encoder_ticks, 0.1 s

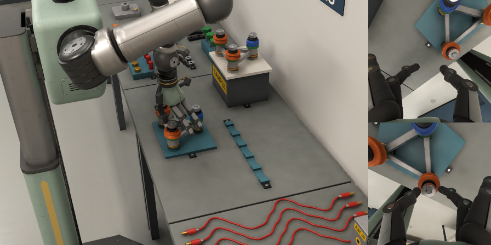R joints 111 8 -121 132 -55 -2 -98, 318 -41 119, 1 0 -100, 58 -81 0, 36, tips 0 -28 145, 23 102 129, 0 26 147, -23 102 129. L joints 118 36 -123 139 -63 3 -130, 355 162 170, 1 0 -100, -75 -67 0, 43, tips 0 31 145, 23 -102 129, 0 -29 146, -23 -101 131. Torso joints 804. Base. Camera 45 -1434 1067, 18 81 -56, 96 -26 -6
3317,2138,669,3555,1418,2024,937,36,0,-28,145,23,102,129,0,26,147,-23,102,129,3396,2452,653,3635,1330,2087,569,43,0,31,145,23,-102,129,0,-29,146,-23,-101,131,804,0,0,2048

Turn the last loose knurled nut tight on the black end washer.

3333,2129,650,3554,1445,2028,624,36,0,-28,145,23,102,130,0,26,147,-23,102,129,3394,2451,652,3634,1331,2085,569,43,0,31,145,23,-102,130,0,-29,146,-23,-103,129,805,0,0,2048
